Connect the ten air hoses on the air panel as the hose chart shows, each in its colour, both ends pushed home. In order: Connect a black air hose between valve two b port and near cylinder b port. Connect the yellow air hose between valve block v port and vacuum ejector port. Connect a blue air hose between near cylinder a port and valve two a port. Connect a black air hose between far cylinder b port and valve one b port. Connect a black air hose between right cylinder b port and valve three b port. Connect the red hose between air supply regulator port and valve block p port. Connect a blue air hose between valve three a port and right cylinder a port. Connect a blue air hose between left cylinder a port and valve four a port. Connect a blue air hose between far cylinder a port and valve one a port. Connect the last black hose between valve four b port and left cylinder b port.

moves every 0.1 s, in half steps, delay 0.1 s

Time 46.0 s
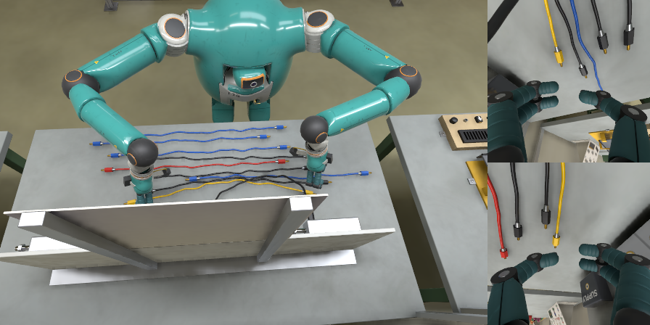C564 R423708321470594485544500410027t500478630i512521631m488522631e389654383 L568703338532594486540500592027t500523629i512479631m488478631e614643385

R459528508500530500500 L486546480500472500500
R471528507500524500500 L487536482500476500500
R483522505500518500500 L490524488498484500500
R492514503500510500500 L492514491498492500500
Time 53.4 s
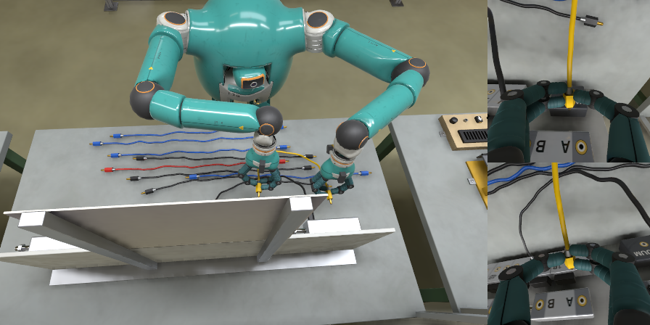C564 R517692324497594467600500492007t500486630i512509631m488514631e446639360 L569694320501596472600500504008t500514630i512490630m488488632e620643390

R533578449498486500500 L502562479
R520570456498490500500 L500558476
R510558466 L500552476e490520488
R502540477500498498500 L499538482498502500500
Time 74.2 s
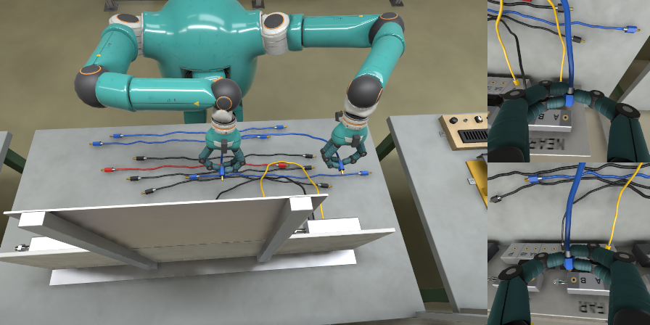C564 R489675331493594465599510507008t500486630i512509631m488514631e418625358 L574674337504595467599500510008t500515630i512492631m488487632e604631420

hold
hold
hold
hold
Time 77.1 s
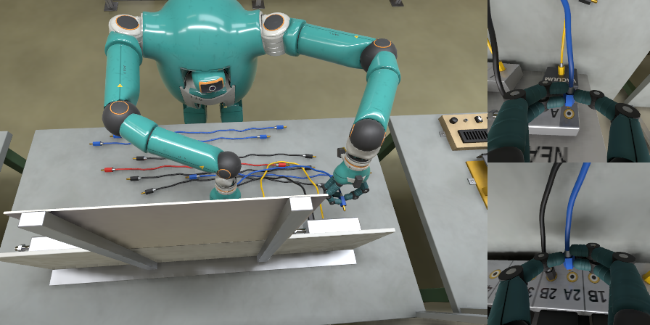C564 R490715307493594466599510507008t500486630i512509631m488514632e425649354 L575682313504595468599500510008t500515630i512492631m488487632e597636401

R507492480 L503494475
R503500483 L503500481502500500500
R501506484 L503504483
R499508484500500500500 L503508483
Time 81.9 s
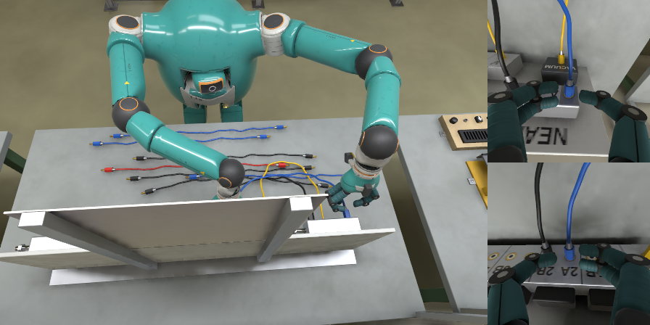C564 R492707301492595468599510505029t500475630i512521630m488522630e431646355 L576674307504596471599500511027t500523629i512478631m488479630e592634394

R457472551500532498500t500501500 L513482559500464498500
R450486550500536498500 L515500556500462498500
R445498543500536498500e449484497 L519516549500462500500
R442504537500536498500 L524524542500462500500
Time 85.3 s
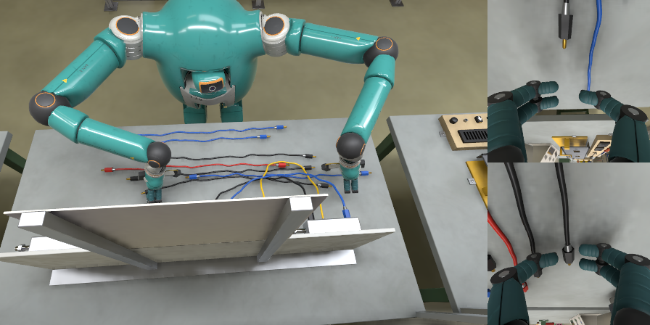C564 R426727334467594490531500405027t500477630i512521630m488522630e377651362 L597713342534594498506500600027t500523629i512478631m488479630e603642410

R500510500
Ri500501501
hold
Ri500501502
Rt500504500i500498502m500496500
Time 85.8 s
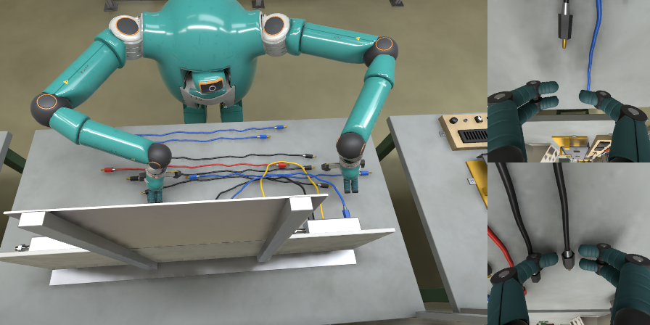C564 R426729333467594489531500405027t500477630i512521629m488522630e377652361 L597713342534594498506500600027t500523629i512478631m488479630e603642410

Rt500505500i500497502
Rt500505500i500497502m500495501
Rt500504500i500496501m500495500
Rt500503500i500496501m500495500
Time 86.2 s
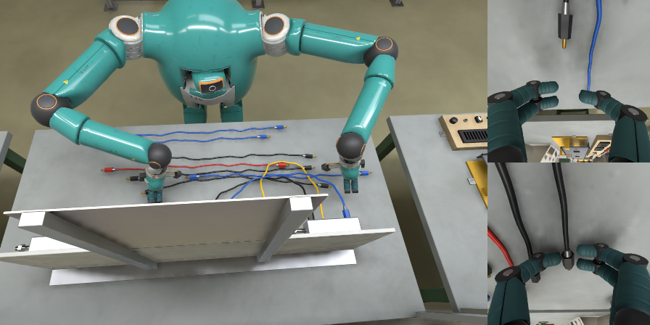C564 R426729333468594489531500405018t500482630i512518629m488517631e377652361 L597714342534594498506500600027t500523629i512478631m488479630e603642410

Rt500503500i500496501m500495500
Rt500503500i500497502m500495500
Rt500498500i500497502m500500499
Ri500497501m500501499
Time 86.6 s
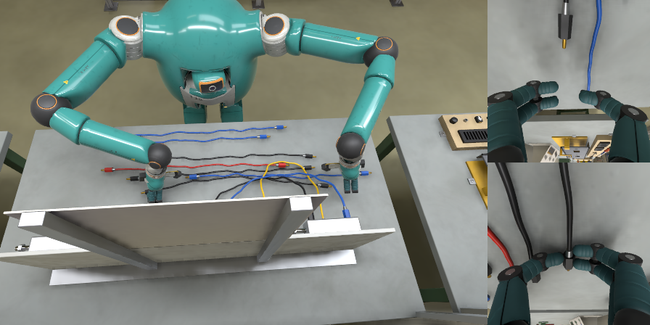C564 R426729333468594489531500405012t500484630i512513629m488513631e377652361 L597713342534594498506500600027t500523629i512478631m488479630e603642410

Ri500496501
Ri500496501
hold
Rt500509496i500497499m500495498
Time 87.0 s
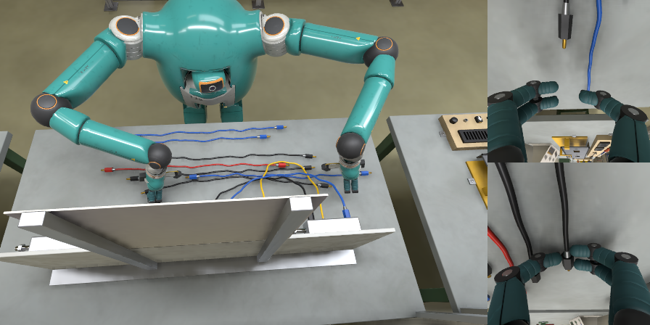C564 R426729333468594489531500405013t500482630i512509629m488514630e377652361 L597713342534594498506500600027t500523629i512478631m488479630e603642410

Rt500516491i500493496m500489495
Rt500520487i500488492m500485491
Ri500487492m500484491
Rt500518488
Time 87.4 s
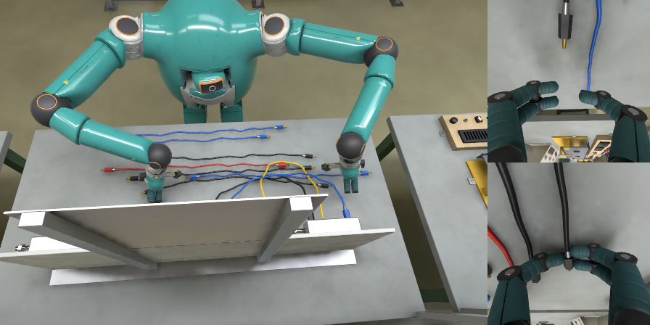C564 R426729333468594489531500405009t500486629i512509629m488514630e377652361 L597713342534594498506500600027t500523629i512478631m488479630e603642410

hold
Rt500518488i500486493
R500502502
R502494502
R508486501
R525474502t500518488i500487492m500484491
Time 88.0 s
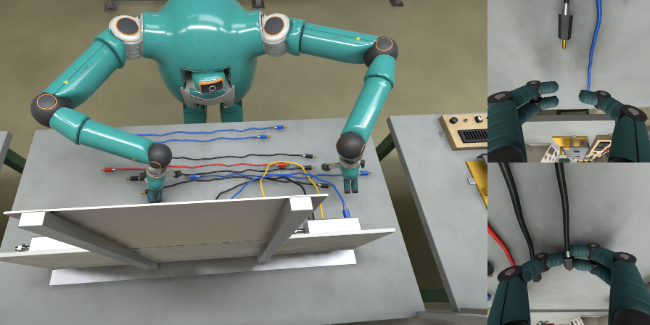C564 R426728334467594490531500405008t500486629i512509630m488514631e377652361 L597714342534594498506500600027t500523629i512478631m488479630e603642410

R543472502t500515491i500489494m500486493e534484486
R562482503t500514491i500490494e551490478
R572494505e563502476
R566500506
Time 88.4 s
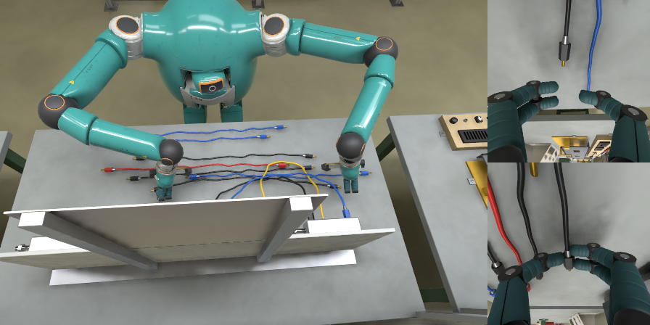C564 R437724334467594489531500405008t500486630i512509630m488514631e384649358 L597714342534594498506500600027t500523629i512478631m488479630e603642410

R553498502
R531502502
hold
R496500499
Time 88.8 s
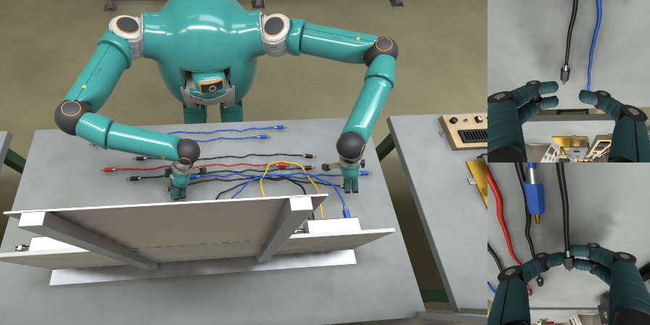C564 R447723335467594489531500405008t500486630i512509630m488514631e394651355 L597713342534594498506500600027t500523629i512478631m488479630e603642410

R487500498
R490500500
hold
hold
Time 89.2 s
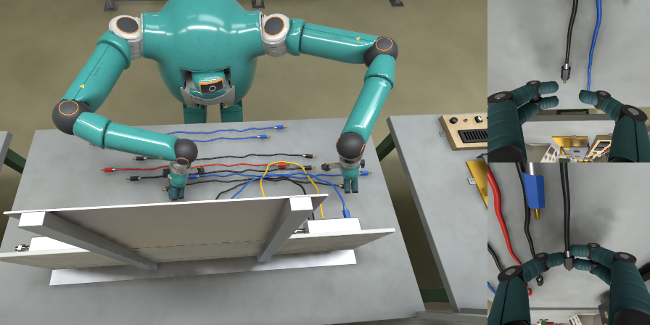C564 R445723335467594489531500405008t500486629i512509630m488514631e393651355 L597713342534594498506500600027t500523629i512478631m488479630e603642410

L502508498500502500500
L502518498500504500500
L501532496500508500500
L501544494500512500500e499510492
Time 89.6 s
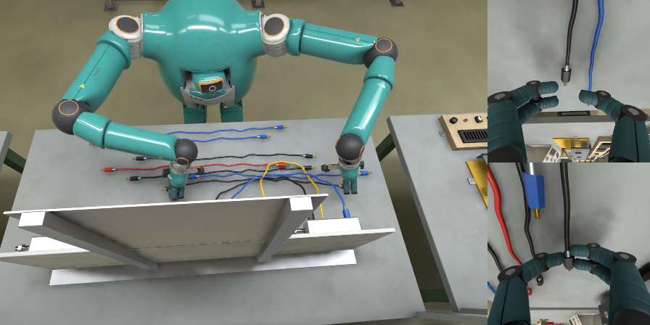C564 R445723335467594489531500405008t500486629i512509630m488514631e393651355 L597716341534594497508500600027t500523629i512478631m488479630e603642410

L501550496500510500500e495510487
L501544496
L500530498
L498522502
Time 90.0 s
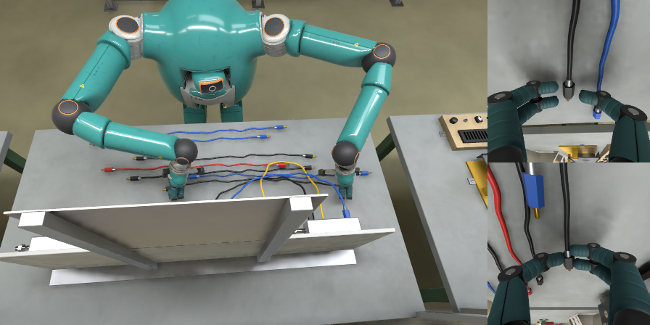C564 R445723334467594489531500405008t500486629i512509630m488514631e393651356 L598726340534594495514500599027t500523629i512478631m488479630e603645408

L500508500
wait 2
L498502502
L496500501
L496500501
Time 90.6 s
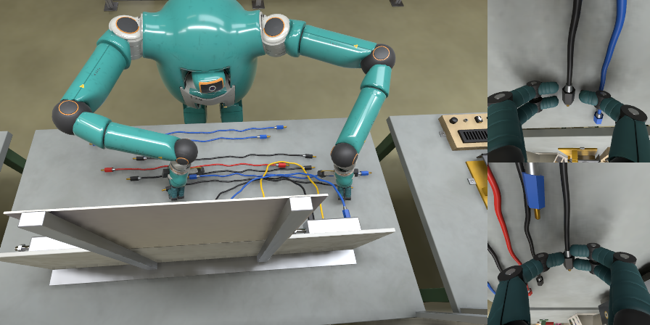C564 R445723335467594489531500405008t500486629i512509630m488514631e393651355 L598727340534594495513500599027t500523629i512479630m488479630e603646408

L494500501
L496502501
L500504500i500499501
L500506500i500499502
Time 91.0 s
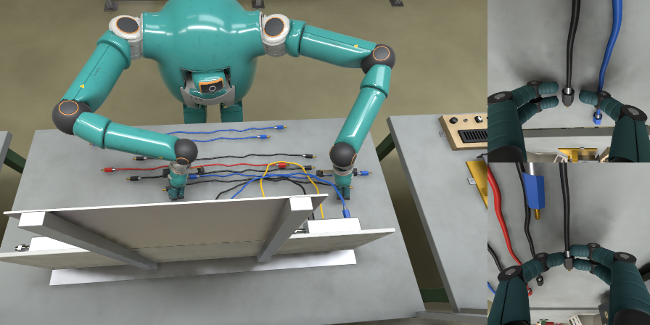C564 R445723335467594489531500405008t500486629i512509630m488514631e393651355 L597727340534594495514500599027t500523629i512479630m488479630e603646408

hold
L500504500
hold
Lt500496500i500503501m500504500
Lt500495500i500504501m500505500
Li500504501m500505500
Lt500497500i500504501m500505500
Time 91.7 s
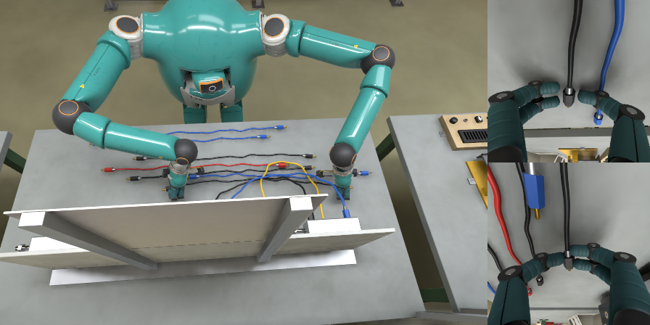C564 R445723335467594489531500405008t500486629i512509630m488514631e393651355 L597727340533594495514501599021t500520629i512482630m488481630e603646407

Lt500497500i500504501m500505500
Lt500497500i500504501m500505500
Lt500497500i500504501m500505500
Lt500501500i500504501m500500499
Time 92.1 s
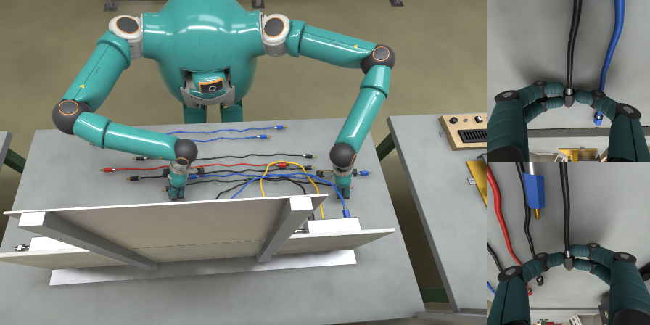C564 R445723335467594489531500405008t500486629i512509630m488514631e393651355 L597727340534594495514500599012t500516630i512487630m488487631e603646407

Lt500502500i500504501m500499500
Lt500493496i500504498m500506497
Lt500485491i500508495m500512494
Lt500481487i500511492m500516490
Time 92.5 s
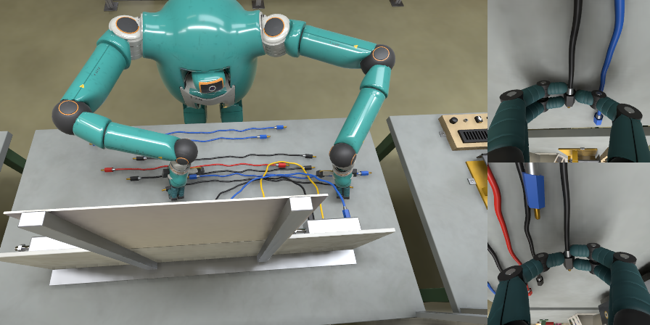C564 R445723335467594489531500405008t500486629i512509630m488514631e393651355 L597727340534594495514500599010t500516629i512490630m488487631e603646407

Lt500481487i500513492m500517490
Lm500518490
hold
Lt500481487
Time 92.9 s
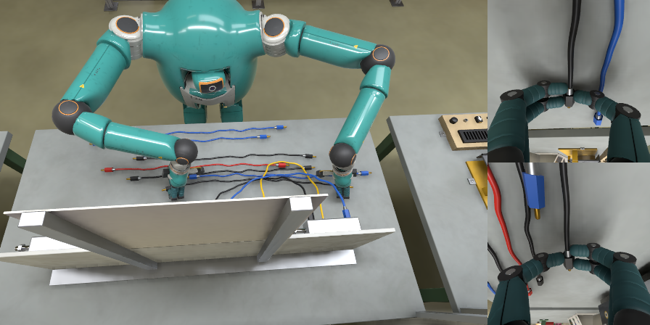C564 R445723335467594489531500405008t500486629i512509630m488514631e393651355 L597727340534594495514500599008t500515629i512491629m488487631e603646407

hold
R500498500
R502492500 L500494500
R504480501500496500500 L498482502500502500500
R509464504500490500500 L496460501500508500500t500482488i500512493m500518490
R516450507500482500500 L494444503500512500500t500486491i500510495m500515492
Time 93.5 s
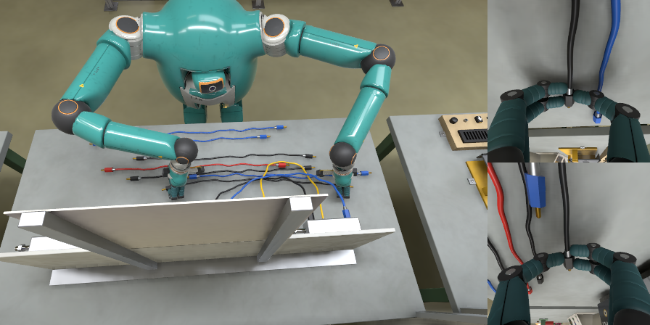C564 R445721335467594489533500405008t500486629i512509630m488514631e393650356 L596726340534594495514500599008t500514629i512491629m488487631e603645408

R524448510500474500500 L493438505500520500500
R528452511500468500500 L492440510500526500500m500515492
R533456512500464500500 L492442510500532502500
R535458512500462500500e514470501 L492442510500532502500
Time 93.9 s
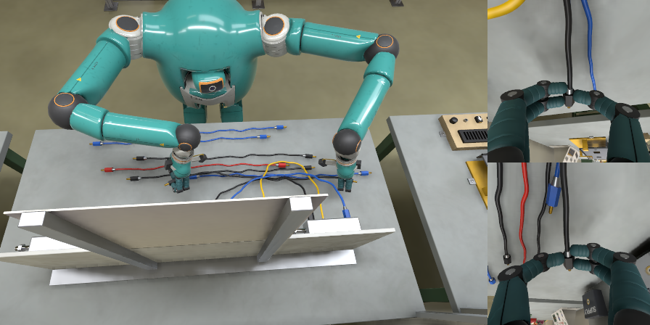C564 R450711336470594483549500413008t500486629i512509630m488514631e394644356 L595713341533594490528500596008t500514630i512490630m488487632e604640413

R533462512502462500500e514470501 L486436515498534502500
R530462509500464500500 L481426520498534500500
R523466506500468500500 L474416525500532500500
R516470501500474500500 L467408529500530502500
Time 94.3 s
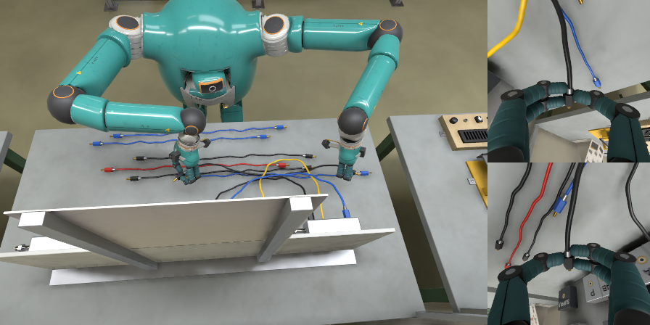C564 R457702338476594476572500430008t500486629i512509630m488514631e397638356 L592699345528594481552501586009t500515630i512491630m488487632e606635422

R509480496500480500500 L459408532500526502500t500484490i500511494m500516492
R502484491500484500500 L453412531500522502500t500483489i500512493m500517491
R499482486500482500500 L439420521502520502500t500481487i500514491m500519489
R499478482500478500500 L425432510502520500500t500480486i500515491m500520488e488482470
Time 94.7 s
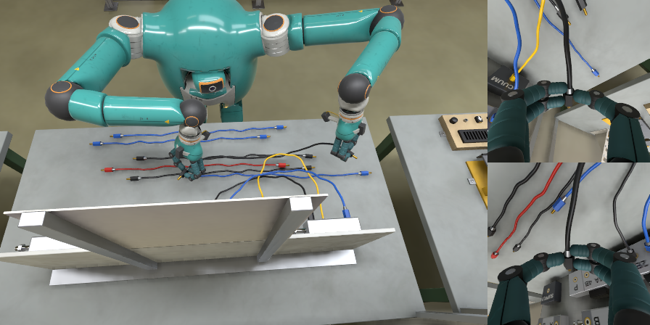C564 R460697338480594472582500443008t500486629i512509630m488514631e397636357 L583679351523594476568503573008t500515630i512491630m488487632e606631429

R499478482500480500500 L411454492500522500500
R497478484500482500500 L402474477500520502500t500481487i500513492m500519489
R497480486500482500500 L400490468500518502500t500484490i500510494m500516492
R499480486500482500500 L401496461500518502500
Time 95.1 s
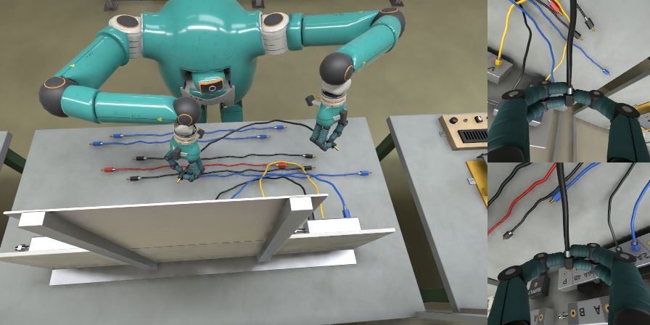C564 R460692334485594470590501456008t500486629i512509630m488514631e394634358 L564668350518594473579502562008t500515630i512491630m488487632e603628419

R499478484500482500500 L401500461500518502500
R499478484500482500500 L401502461500518502500e453490423
R497478484500482498500 L401500461498520500500
R497480484500482498500 L401500459498520500500
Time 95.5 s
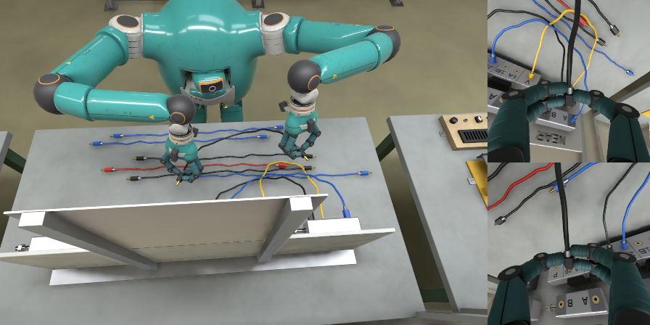C564 R460687331489594468595501469008t500486629i512509630m488514631e392632359 L542668342514595471586503550008t500515631i512491631m488488633e594627401

R497482484500482500500 L403506459500518502500
R499480486498482500500 L405512459500518502500
R499480486498482500500 L412528455498520502500
R499480484500482500500 L424548453498522502500e448518453
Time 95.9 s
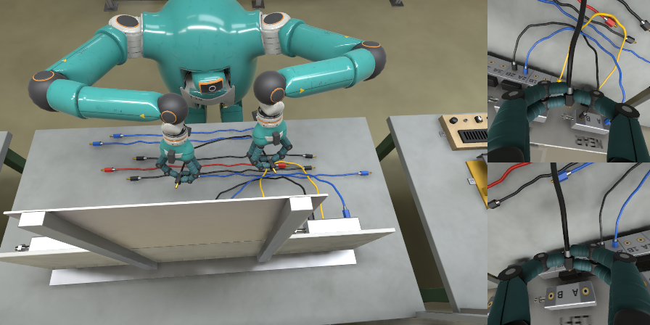C564 R459683327494594467598500483008t500486629i512509630m488514631e389631360 L521669332509595469593503537008t500515631i512491631m488488633e580627385

R499482484500484500500 L443568454498522502500t500482488i500512492m500517490
R499484486500486500500 L459582455498522502500t500481486i500513491m500519488
R500490490500488500500 L472592456498520502500t500479485i500515490m500520487
R500496490500490500500 L478594457498518500500
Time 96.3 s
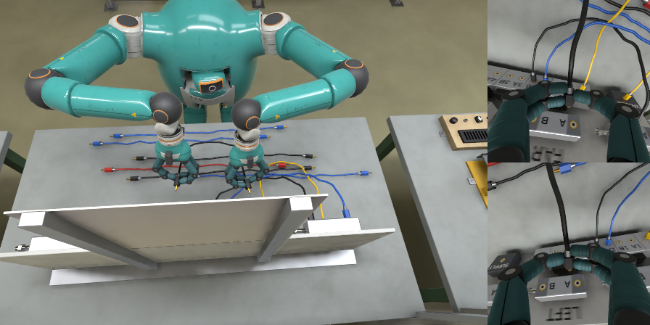C564 R459679324498594466600500495008t500486629i512509630m488514631e387630361 L507683322503595468598504522008t500515631i512491631m488487633e571633376

R499500486500492500500 L482594459498516500500
R501500482500492500500 L484590458498516502500
R502502475500492500500 L489578463498512502500e485540486
R503506471500492500500 L494562469
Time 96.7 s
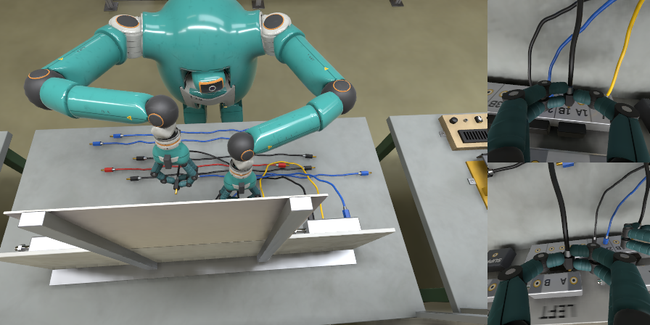C564 R459679321501594467600500502008t500486629i512509630m488514631e387631361 L503703312498595467599505509008t500515631i512491630m488487633e567646371

R502506475500494500500 L498538478500504500500
R501502486 L500520490t500482487i500512492m500518489
R501502492 L499510496t500484490i500511494m500516491
L500506498
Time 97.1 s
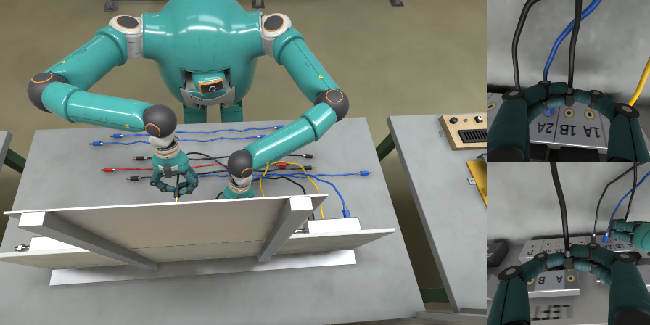C564 R460680316502594467600500506008t500486629i512509630m488514631e388633360 L502713307497595468600505505008t500515631i512491630m488487633e564650369

hold
hold
hold
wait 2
L502492489502500500500
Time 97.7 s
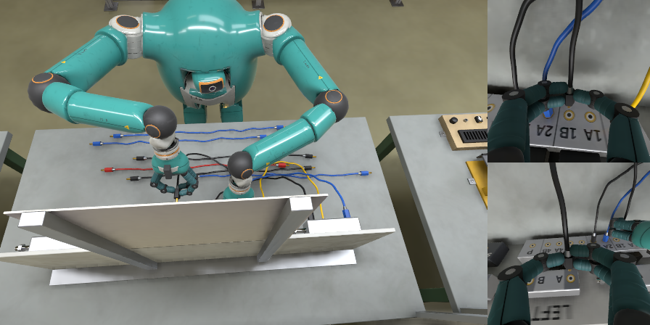C564 R460680315502594467600500506008t500486629i512509630m488514631e388633360 L502713307497594467600505505008t500515631i512491631m488488633e564651369

L504486479504500501500
L502490477
L503498481
L501504482
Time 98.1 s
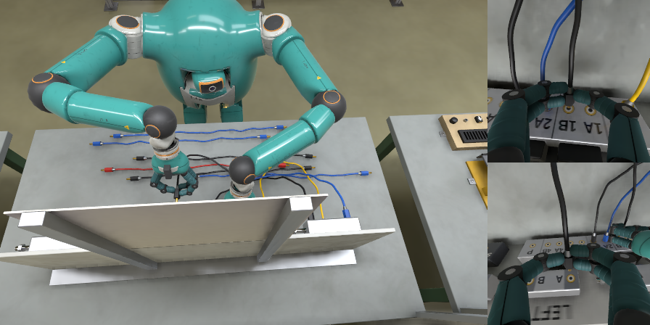C564 R460680315502594467600500506008t500486629i512509630m488514631e388633360 L503712303496595469600505506008t500515631i512491631m488488633e562651368

L501508482
L501506486
L502502489
L500500490t500483488i500512492m500517490
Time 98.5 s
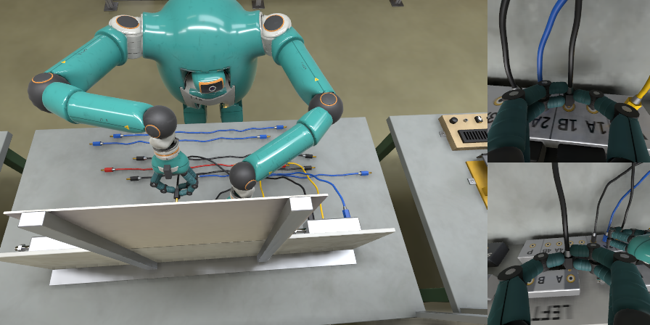C564 R460680315502594467600500506008t500486629i512509630m488514631e388633360 L503713300496595469600506505008t500515631i512491631m488488633e560652367

L500500490t500481487i500513491m500518489
Lt500480485i500514490m500520488
Lt500479484i500515490m500520487
hold
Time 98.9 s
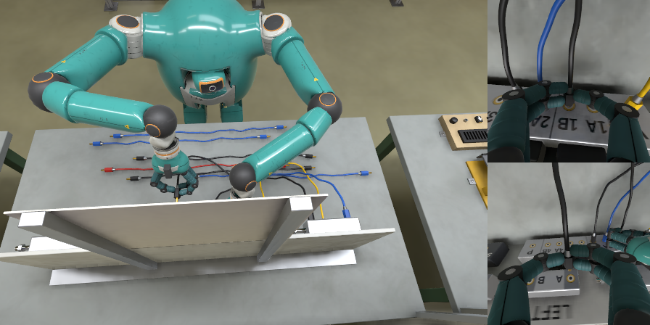C564 R460680316502594467600500506008t500486629i512509630m488514631e388633360 L503713300496595469600506506008t500515631i512491631m488488633e560652367

hold
L501500492
L500500488
L501500484
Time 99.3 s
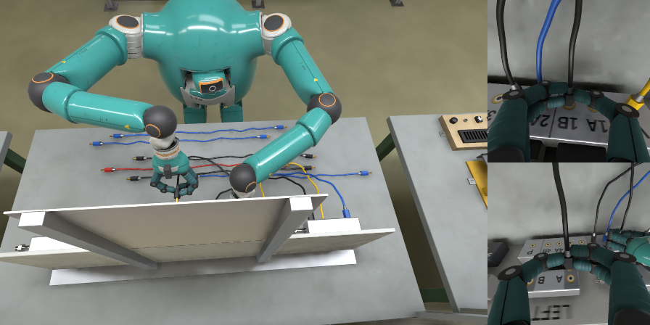C564 R460680316502594467600500506008t500486629i512509630m488514631e388633360 L503713299496595470600506505008t500515631i512491631m488488632e560652367

L500500480
L502500477
L503500475
L502500477
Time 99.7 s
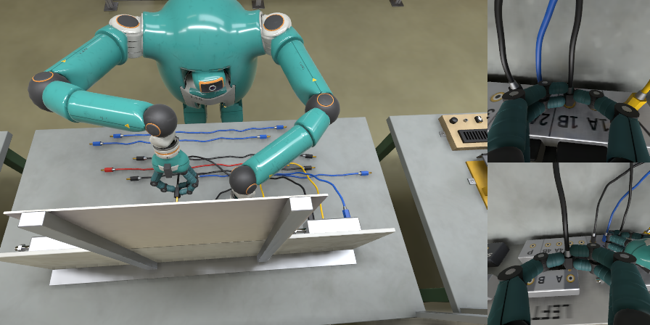C564 R460680316502594466600500506008t500486629i512509630m488514631e388633360 L503713297496595470600506505008t500515631i512491630m488488632e558652367

hold
hold
hold
L501498494
L501498504
